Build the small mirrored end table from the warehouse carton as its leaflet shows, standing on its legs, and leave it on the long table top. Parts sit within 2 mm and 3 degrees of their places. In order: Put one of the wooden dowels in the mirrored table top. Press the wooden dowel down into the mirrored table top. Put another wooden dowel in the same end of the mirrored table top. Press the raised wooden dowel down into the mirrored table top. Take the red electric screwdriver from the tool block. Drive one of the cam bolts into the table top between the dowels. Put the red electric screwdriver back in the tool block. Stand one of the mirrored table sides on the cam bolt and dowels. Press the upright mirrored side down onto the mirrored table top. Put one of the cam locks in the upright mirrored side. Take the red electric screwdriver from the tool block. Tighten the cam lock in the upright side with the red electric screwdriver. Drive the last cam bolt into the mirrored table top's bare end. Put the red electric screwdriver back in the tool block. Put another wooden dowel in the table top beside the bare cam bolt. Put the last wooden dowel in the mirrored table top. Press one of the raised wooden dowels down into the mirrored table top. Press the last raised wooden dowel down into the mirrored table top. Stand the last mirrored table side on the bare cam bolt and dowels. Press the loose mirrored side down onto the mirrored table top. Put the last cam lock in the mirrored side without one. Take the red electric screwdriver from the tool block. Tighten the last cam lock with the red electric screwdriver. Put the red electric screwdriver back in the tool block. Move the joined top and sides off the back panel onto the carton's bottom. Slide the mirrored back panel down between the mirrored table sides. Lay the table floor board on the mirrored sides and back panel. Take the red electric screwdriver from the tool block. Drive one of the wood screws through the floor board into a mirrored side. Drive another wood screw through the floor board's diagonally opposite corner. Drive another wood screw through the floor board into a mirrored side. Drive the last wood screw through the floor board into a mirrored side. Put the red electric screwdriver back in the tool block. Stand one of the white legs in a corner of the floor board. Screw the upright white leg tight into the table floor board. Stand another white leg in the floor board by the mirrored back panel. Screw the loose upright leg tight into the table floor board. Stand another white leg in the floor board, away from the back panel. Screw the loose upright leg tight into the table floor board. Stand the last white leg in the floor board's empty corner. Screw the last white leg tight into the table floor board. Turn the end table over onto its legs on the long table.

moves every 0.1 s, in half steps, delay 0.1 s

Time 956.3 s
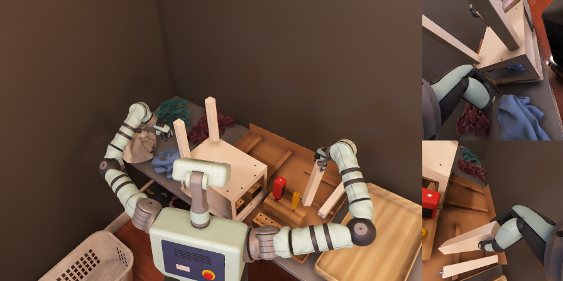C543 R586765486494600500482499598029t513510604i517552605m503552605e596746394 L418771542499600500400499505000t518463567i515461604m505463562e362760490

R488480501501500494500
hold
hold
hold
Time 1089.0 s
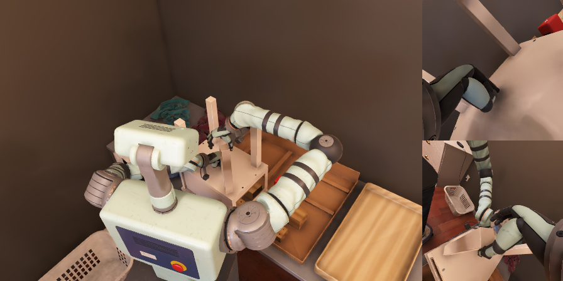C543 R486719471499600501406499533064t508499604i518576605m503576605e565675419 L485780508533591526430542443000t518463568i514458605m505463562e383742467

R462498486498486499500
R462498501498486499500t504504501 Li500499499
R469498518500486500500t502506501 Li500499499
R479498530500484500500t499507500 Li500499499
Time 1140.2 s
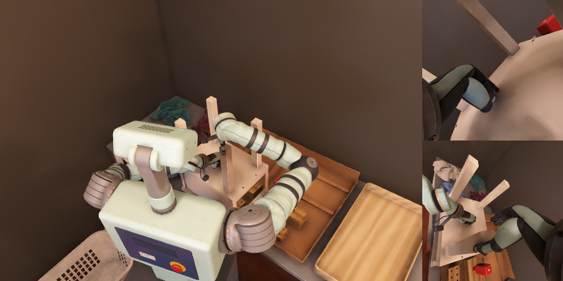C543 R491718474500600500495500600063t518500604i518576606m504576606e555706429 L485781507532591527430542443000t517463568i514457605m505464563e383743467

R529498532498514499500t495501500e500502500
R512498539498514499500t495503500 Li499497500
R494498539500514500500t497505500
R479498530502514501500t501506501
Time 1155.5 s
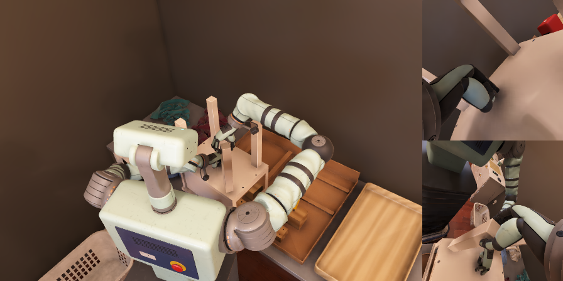C543 R491720470500600501403500477033t512515605i518560605m503561606e561680424 L485780507532591527430542442000t517463568i514457605m505464563e383742467

Rt500491500i500510500m500510500
Rt500488500i500515500m500514500
Rt500488500i500514500m500513499
Rt500492500
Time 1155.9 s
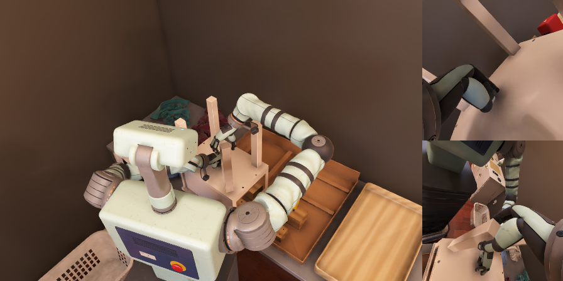C543 R491720470500600501403500477051t512507605i518570606m503571606e561680425 L485780507532591527430542442000t517463568i514457605m505464563e383742467

hold
hold
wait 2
R502494501
R500492500500504500500
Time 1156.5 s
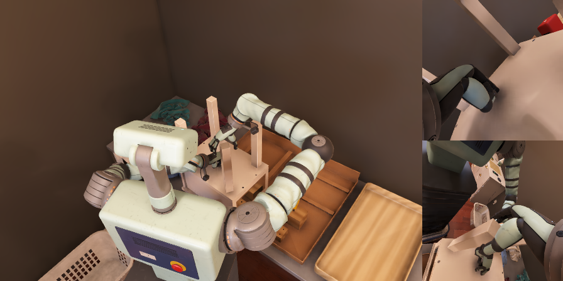C543 R491720470500600501403500477068t512499605i518579606m503579605e561680425 L485780507532591527430542442000t517463568i514457605m505464563e383742467

R500494500500518500500
R502498501498534499500
R502498501500562500500
R502498501500590500500
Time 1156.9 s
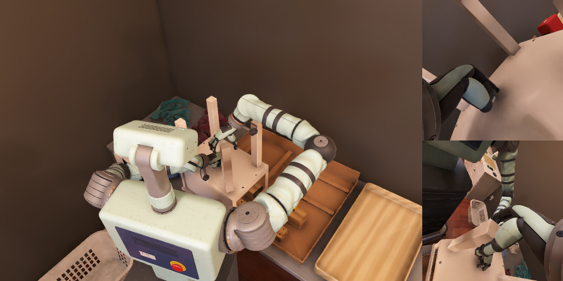C543 R491719470501600500400501497068t512499605i518579606m503579605e564677420 L485780507533591527430542442000t517463568i514457605m505464563e383742467

R503498499500600500500e520434450
R501496498502600501500
R500496500502600501500
R499496502502602501500
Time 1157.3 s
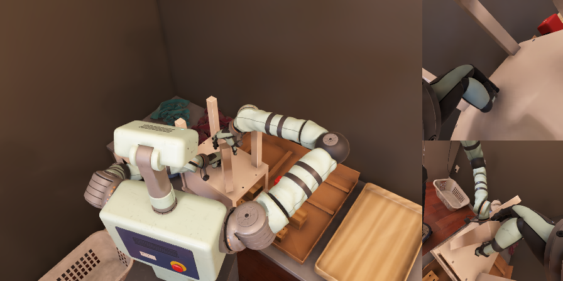C543 R491719470501600499419501559068t512499605i518579606m503579605e566665413 L485780507532591527430542442000t517463568i514457605m505464563e383742467

R499498502502602501500
R499498502502600501500
R501496503501602498500
R501496503501602498500
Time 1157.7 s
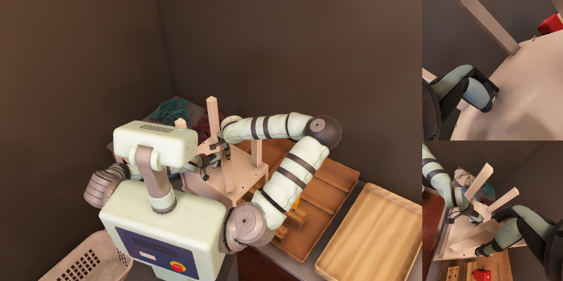C543 R491719469499600499482501598068t512499605i518579606m503579605e556649413 L485780507532591527430542442000t517463568i514457605m505464563e383742467

R501498503501602498500t500501500
R501498503500602496500
R501496503500602496500
R502496501499600497500 Li500498500
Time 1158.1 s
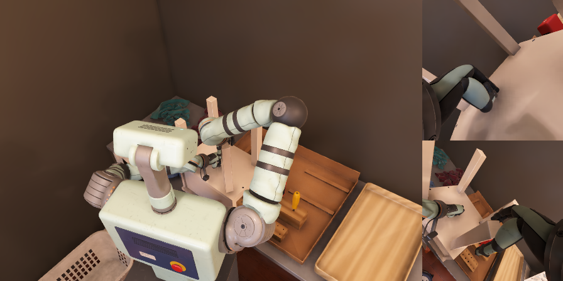C543 R491719470499600499564501577067t512500605i518579606m503579605e526634419 L485781507532591527430542442000t517463568i514457605m505464563e383742467

R502498501501588498500
R502498501501572498500
R502498501499542497500
hold
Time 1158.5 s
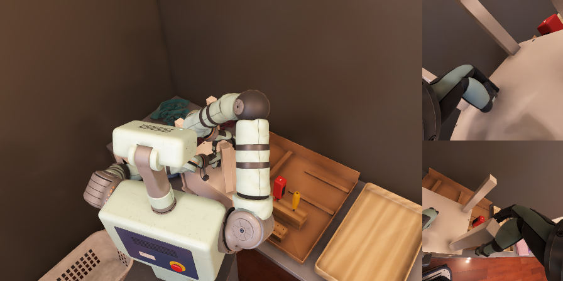C543 R490719470499600500595500530067t512500605i518579606m503579605e511632420 L485781507533591527430542443000t517463568i514457605m505464563e383743467

hold
hold
hold
Li499499500
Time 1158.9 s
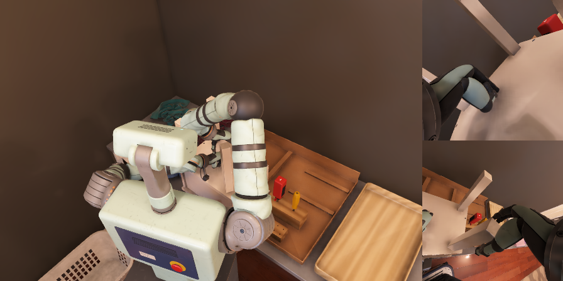C543 R490719470500600500597500525067t512500605i518579606m503579605e509632420 L485781507533591527430542442000t517463568i514457605m505464563e383742467

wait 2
Rt500504500i500496500m500495500
hold
Ri500496500m500495500
Rt500503500i500496500m500495500
Rt500503500i500496500m500495500
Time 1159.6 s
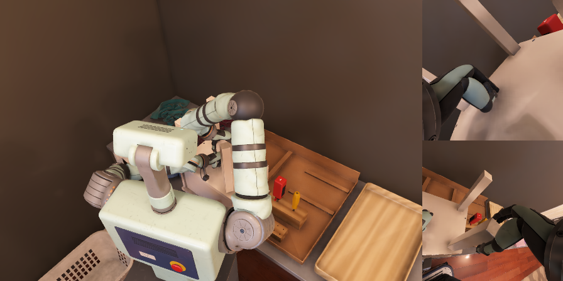C543 R490719470500600500597500525059t512503605i518575606m503574605e509632420 L485781507533591527430542443000t517463568i514457605m505464563e383743467

Rt500503500i500496500m500495500
Rt500503500i500496500m500495500 Li500500499
Rt500503500i500496500m500495500
Rt500503500i500495500m500495500
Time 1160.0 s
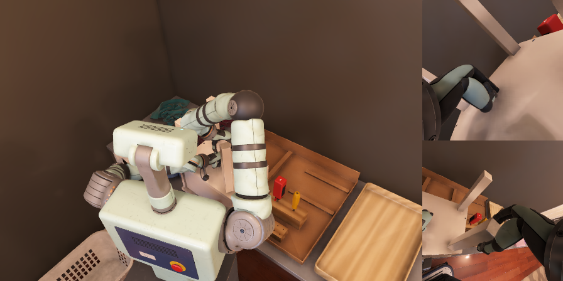C543 R490719470500600500597500525050t512507605i518570606m503568605e509632420 L485781507533591527430542443000t517463568i514457605m505464563e383743467

Rt500504500i500496500m500495500
Ri500495500m500495500
Rt500504500i500495500m500495500
Rt500504500i500494500m500495500
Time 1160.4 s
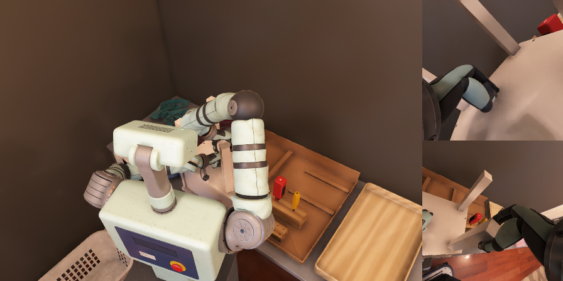C543 R490719470500600500597500525041t512510605i518565606m503562605e509632420 L485780507533591527430542442000t517463568i514457605m505464563e383742467

Rt500504500i500494500m500498500
Rt500505500i500494500m500501500
Rt500505500i500494500
Rt500501500i500498500m500499500
Rt501509498i500493498m500496499
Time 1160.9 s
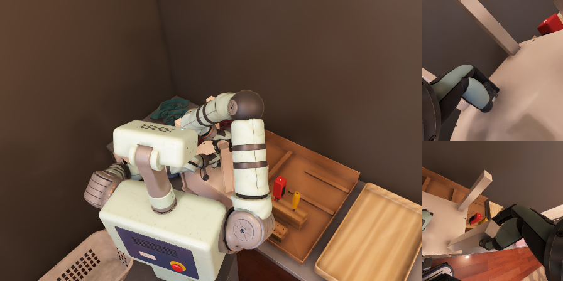C543 R490719470500600500597500525031t513515605i518558606m503560605e509632420 L485780507533591527430542442000t517463568i514457605m505464563e383742467

Rt502519496i500487496m500493498
Rt502525493i499483494m500492497
hold
Rt502525493i499482494m500491498
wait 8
R502498501500478500500
R504498502499436502500 Li500499500
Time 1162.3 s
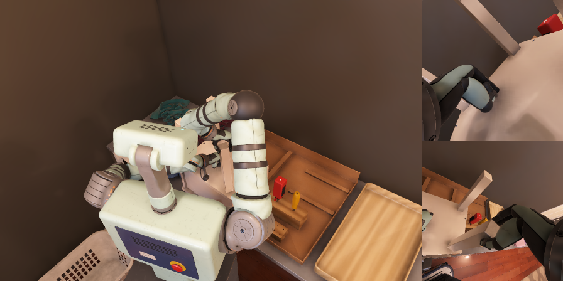C543 R490719470501600500596499527029t512517605i518557605m503558605e509632420 L485780507533591527430542442000t517463568i514457605m505464563e383742467

R504498500499408502500e600508492
R503498499499400502500
R503500499501398503500
R502500501501398503500
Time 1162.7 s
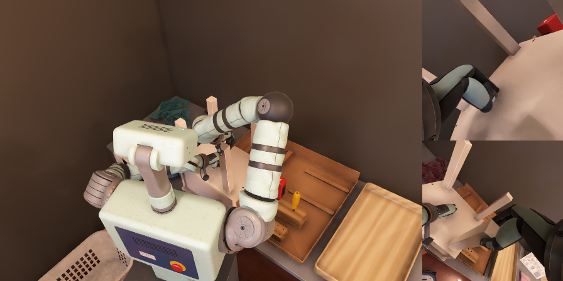C543 R490719470500600499558500582029t513517605i518557605m503558605e527634419 L485780507533591527430542442000t517463568i514457605m505464563e383742467

R502498501499398502500
R502500501499398502500
R503500499499398502500
R503500499499398502500
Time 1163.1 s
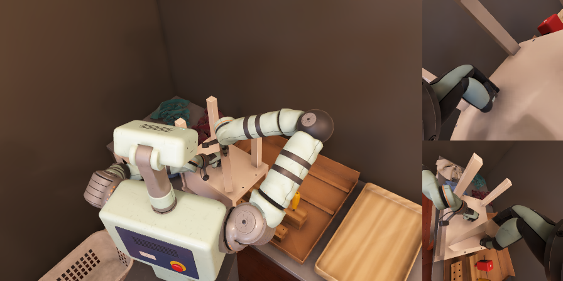C543 R490719470501600499484501599029t513516605i518557605m503558605e553647415 L485780507532591527430542442000t517463568i514457605m505464563e383742467

R502500501499396502500 Li500499500
R503500504499396502500
R503500504498398504500
R501500503498398504500
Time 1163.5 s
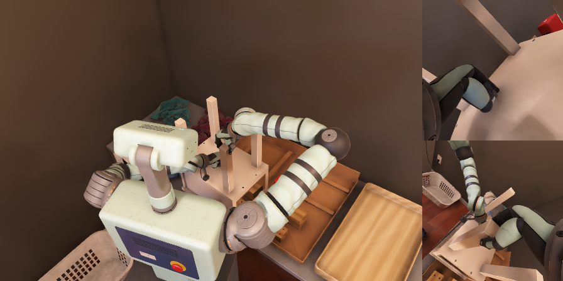C543 R491719470502600500419501559029t513516605i517557605m503558605e565662412 L485780507532591527430542442000t517463568i514457605m505464563e383742467

R499500502498396504500
R497498501497396501500
R497498501497420501500
R497496501499462502500
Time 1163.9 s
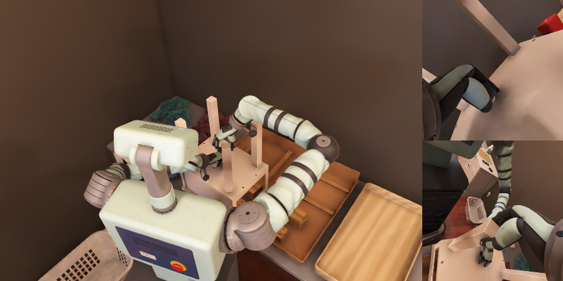C543 R491719470501600500401501487028t513516605i517557605m503558605e563677421 L485780507532591527430542442000t517463568i514458605m505464563e383742467

R498494499
R501492498
hold
hold
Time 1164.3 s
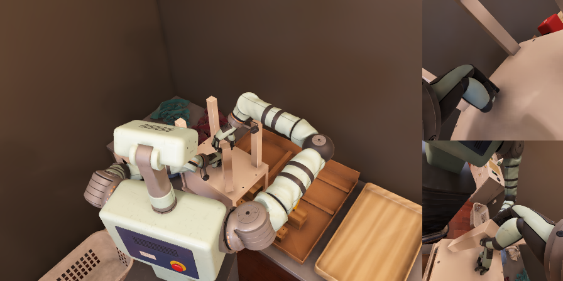C543 R491719470500600500402500478029t513516605i518557605m503558605e561678424 L485780507532591527430542442000t517463568i514458605m505464563e383742467

Li499498500
hold
hold
hold
R500498500
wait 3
R500498500
hold
hold
Rt501526492
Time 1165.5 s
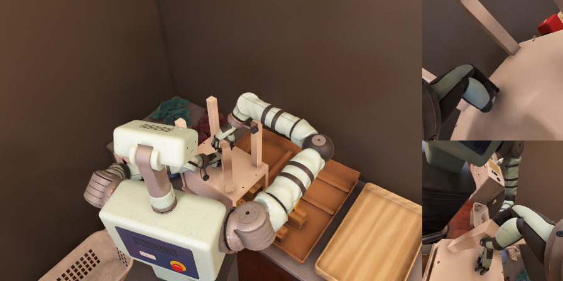C543 R490719470500600500402500478029t513516605i518557605m503558605e561679424 L485780507532591527430542442000t517463568i514457605m505464563e383742467

Rt500518496i500488497m501494498
Rt500505499i500496499m500498499
Rt500499500i500501500m500501500 Li499498500
R502498501t500499500i500501500
Rt500499500i500502500m500502500
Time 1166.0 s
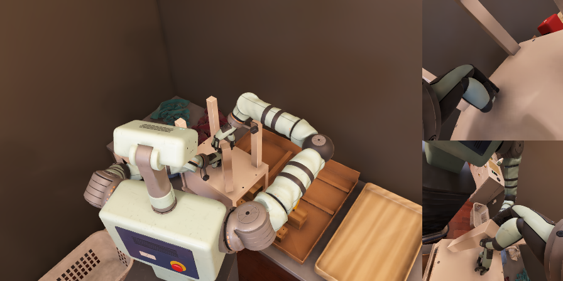C543 R490719470500600500402500478032t512514605i518558606m503559605e561679424 L485780507532591527430542442000t517463568i514457605m505464563e383742467

Rt501498500i500502500m500503500
Rt501495500i500508500m500507500
Rt500491500i500512500m500511500
Rt500487500i500516500m500515500
Ri500513500m500513500
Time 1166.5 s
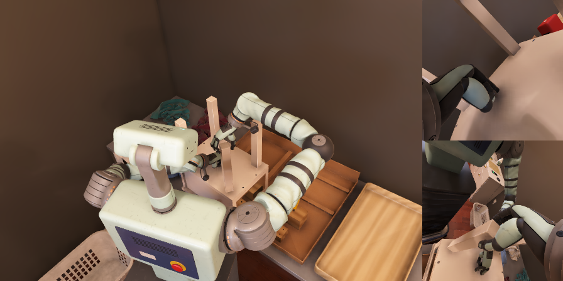C543 R491719470500600500402500478044t513510605i518566606m503566606e561679424 L485780507532591527430542442000t517463568i514457605m505464563e383742467

hold
hold
hold
hold
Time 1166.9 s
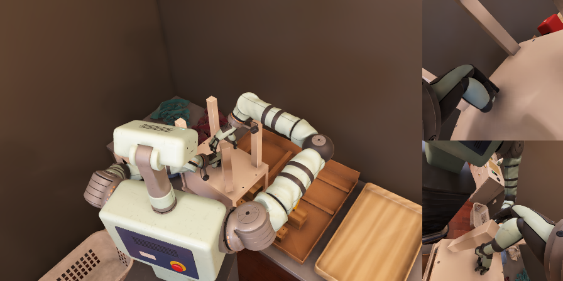C543 R491719470500600500402500478067t513499605i518579606m503579606e561679424 L485780507532591527430542442000t517463568i514457605m505464563e383742467

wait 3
R502500501500506500500
R502500501500520500500
R502500501500554500500
R502500501500586500500
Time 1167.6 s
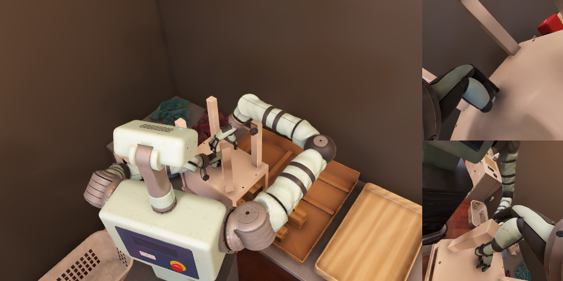C543 R491719470501600500400501499067t513499605i518579606m503579606e564677421 L485780507533591527430542443000t517463568i514457605m505464563e383742467

R501498498500600500500
R501496498500604500500e507420454
R500496500502604501500
R497496501502604501500
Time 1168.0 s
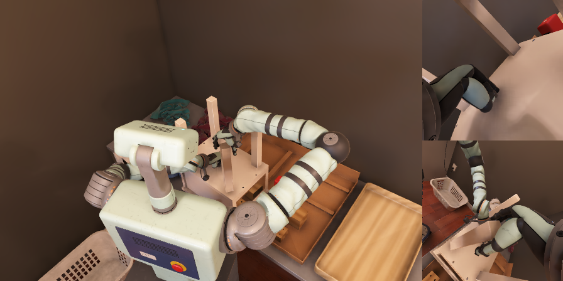C543 R491720470501600500428501569067t513499605i518579606m503579606e565662412 L485780507532591527430542442000t517463568i514457605m505464563e383742467

R497496501502604501500
R499496502502606501500 Li500498500
R501496503502606501500
R501498503501606498500
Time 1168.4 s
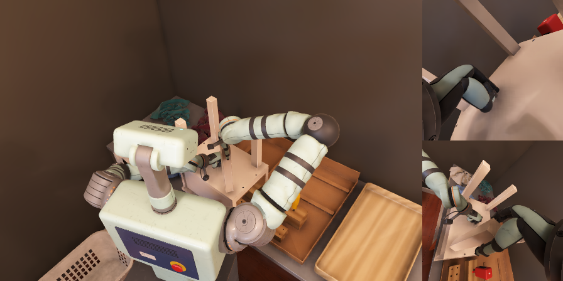C543 R491719469499600499489501599067t513499605i518579606m503579606e557650413 L485780507532591527430542442000t517463568i514457605m505464563e383742467

R501498503501606498500
R501498503502606496500
R501496503500604496500
R502496501499602497500
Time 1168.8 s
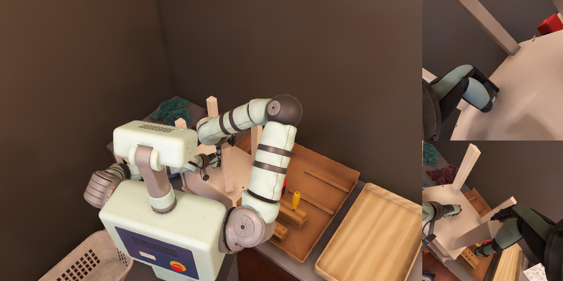C543 R491719470499600500563501578067t513499605i518579606m503579606e533636418 L485781507532591527430542442000t517463568i514457605m505464563e383742467

R502498501499592497500
R502498501501572498500 Li500499500
R502498501501540498500
hold
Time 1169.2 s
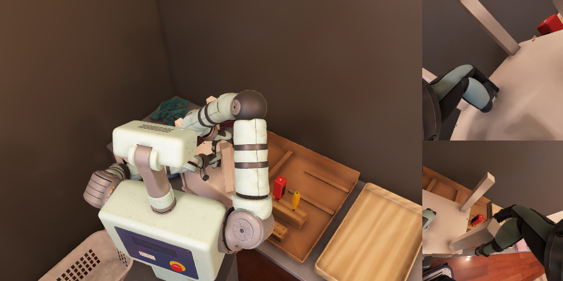C543 R490719470500600501596500527067t513499605i518579606m503579606e511632420 L485781507533591527430542442000t517463568i514456606m505464563e383743467

R504498502
Li499500499
hold
hold
Rt500502500i500499500m500497500
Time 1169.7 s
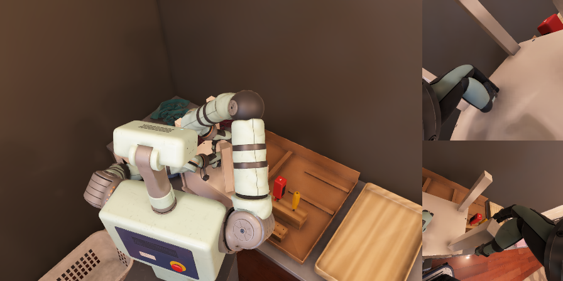C543 R490719470500600500597500525067t513499605i518579606m503579606e509632420 L485781507533591527430542442000t517463568i514457605m505464563e383742467

Rt500504500i500497500m500495500
hold
Rt500504500i500497500m500495500 Li500500499
Rt500503500i500497500m500495500
Rt500504500m500495500
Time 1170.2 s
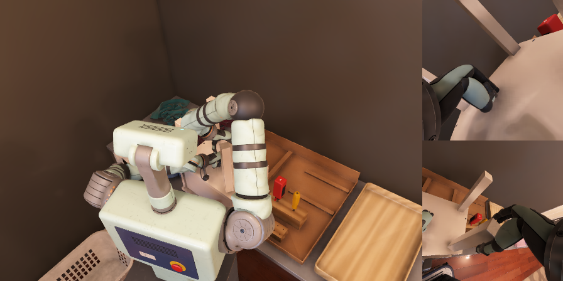C543 R490719470500600500597500525058t513504605i518575606m503573606e509632420 L485781507533591527430542443000t517463568i514457605m505464563e383742467

Ri500497500m500495500
Rt500503500m500495500
Rt500503500i500497500m500494500
Rt500504500i500497500m500494500
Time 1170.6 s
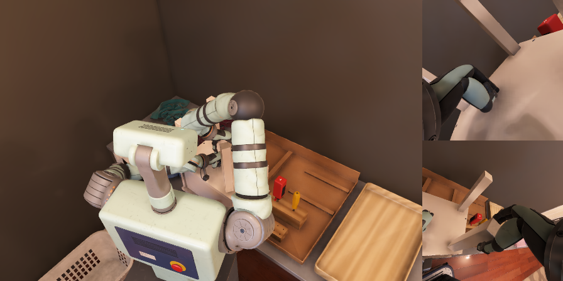C543 R490719470500600500597500525050t513507605i518572606m503567606e509632420 L485780507533591527430542442000t517463568i514457605m505464563e383742467

Rm500494500
Rt500504500i500497500m500494500
Rt500504500i500496500m500494500
Rt500504500m500494500
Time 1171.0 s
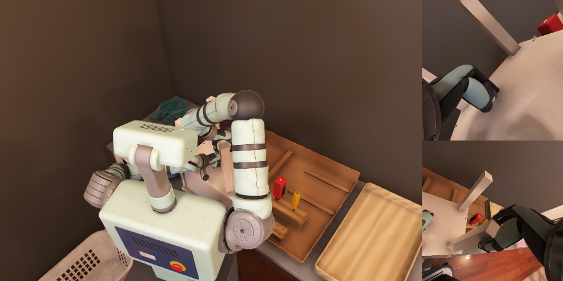C543 R490719470500600500597500525041t513511605i518569606m503560606e509632420 L485780507533591527430542442000t517463568i514457605m505464563e383742467

Rt500505500i500495500m500494500
Rt500500499i500494499m500499499
Ri500494500
Ri500494500
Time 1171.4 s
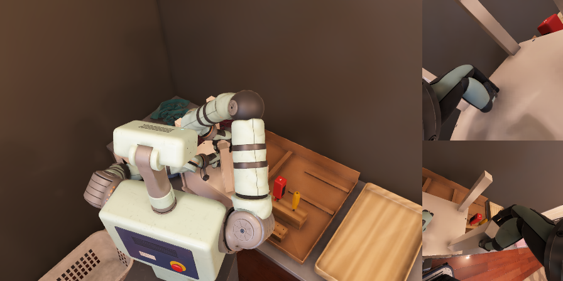C543 R490719470500600500597500526035t513513605i518563605m503557606e509632420 L485780507533591527430542442000t517463568i514457605m505464563e383742467

Ri500495500
Ri500494500
Rt500500501i500494500 Li500500499
Rt500502501i500499500
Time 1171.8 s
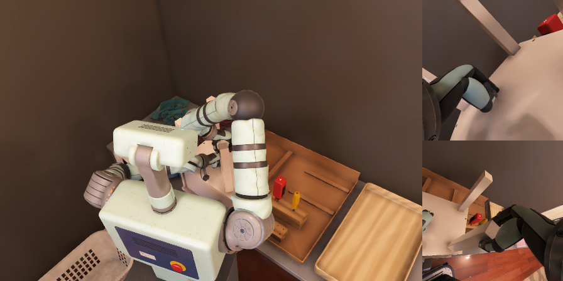C543 R490719470500600500597500525033t513512604i518557606m503557605e509632420 L485780507533591527430542442000t517463568i514457605m505464563e383742467

Rt500512499i500494498m500497499
Rt501522496i500489496m500494498
Rt502526493i499484494m501492497
hold
Rt502526493i499483494m501490497
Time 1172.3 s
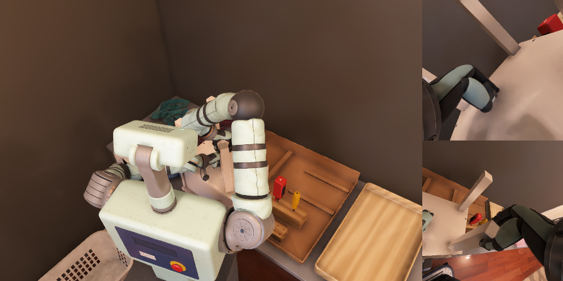C543 R490719470500600500597500525029t513515604i518556605m503556605e509632420 L485780507533591527430542442000t517463568i514457605m505464563e383742467

Rt502525493m500490497
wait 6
R502498501500490500500
R502498501500454500500
R503498499499416502500
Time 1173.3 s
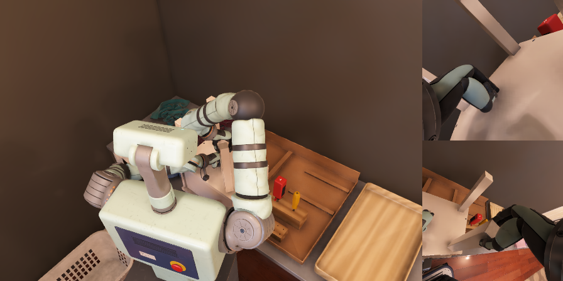C543 R490719470501600500594499533028t513515604i518556605m503556605e513632420 L485780507533591527430542443000t517463568i514457605m505464563e383743467

R505498498499400502500
R504498500500398500500e624534492 Li500501499
R502498501500398500500
R502500501499398502500
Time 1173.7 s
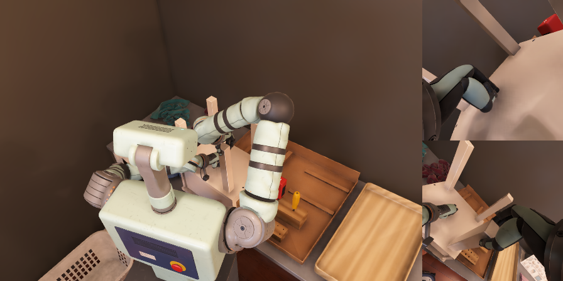C543 R490719470501600500555500583028t513515604i518556605m503556605e532635418 L485780507533591527430542442000t517463568i514457605m505464563e383742467

R502500501499398502500
R503498499499398502500
R503500499499398502500
R502500501499396502500 Li500500499
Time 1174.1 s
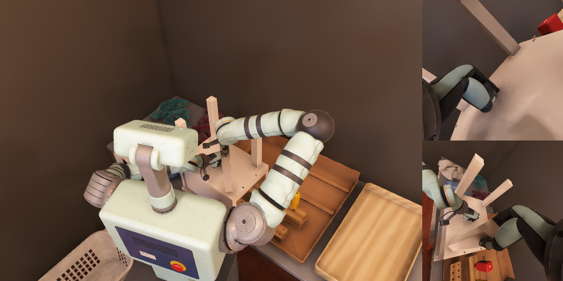C543 R490719470501600500481501598028t513515604i518556605m503556605e556649414 L485780507532591527430542442000t517463568i514458605m505464563e383742467

R501498503499396502500
R500500504499398502500
R501500503498398504500
R499498502496398503500 Li500499500
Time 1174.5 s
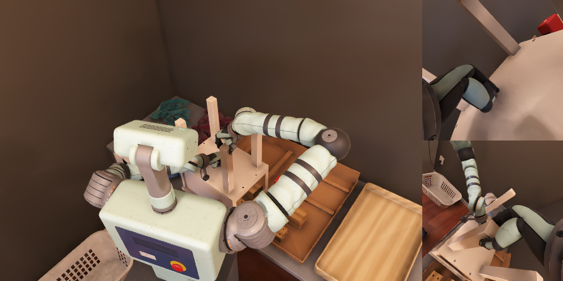C543 R491719470502600501413501549028t513515605i518556605m503556605e567669414 L485780507532591527430542442000t517463568i514458605m505464563e383742467

R499498502497396501500
R497498501499406502500 Li500499500
R497498501499444502500
hold
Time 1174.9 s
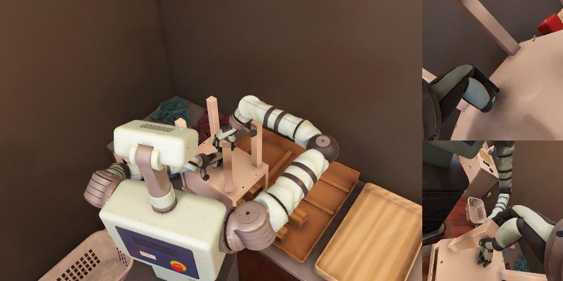C543 R491719470500600501401500486028t514515605i518556605m503556605e562678423 L485780507532591527430542442000t517463568i514458605m505464563e383742467

R501496498498496499500
hold
hold
hold
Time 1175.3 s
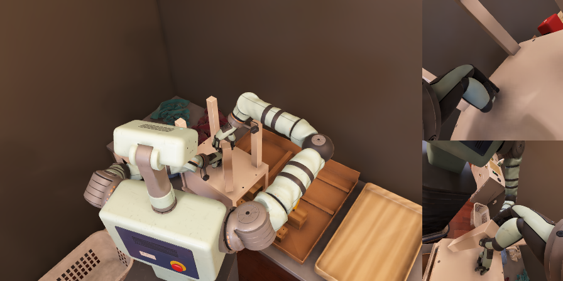C543 R491719470500600500403500477028t514515605i518556605m503556605e561678424 L485780507532591527430542442000t517463568i514457605m505464563e383742467

hold
hold
hold
R500496500
R500494500
hold
hold
hold
Li499498500
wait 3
R500492500
hold
hold
R501490498t500526493
hold
hold
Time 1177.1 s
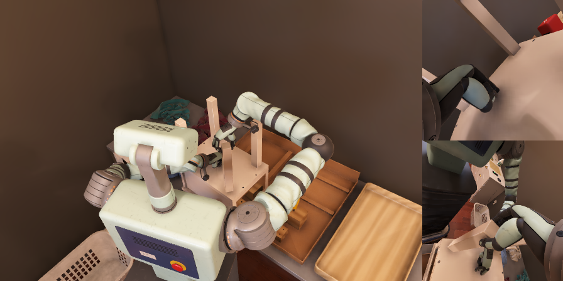C543 R491719470500600500403500477028t513515605i518556605m503556605e561678424 L485780507532591527430542442000t517463568i514457605m505464563e383742467

hold
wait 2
R500498500
hold
hold
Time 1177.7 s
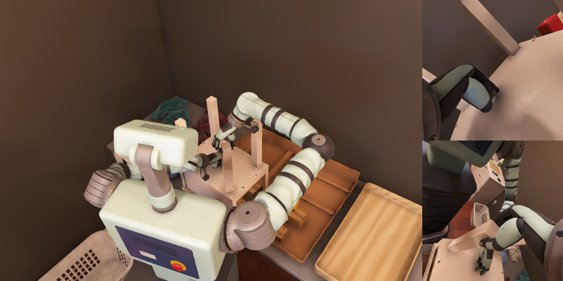C543 R491719470500600500403500477028t512515605i518556605m503556605e561678424 L485780507532591527430542442000t517463568i514457605m505464563e383742467

hold
R500498500
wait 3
R502498501t501519496i499489497m500493498
Rt500505499i500497499m500498499
Rt500499500i500501500m500501500
Rt500499500i500501500m500501500
Rt500499500i500502500m500502500
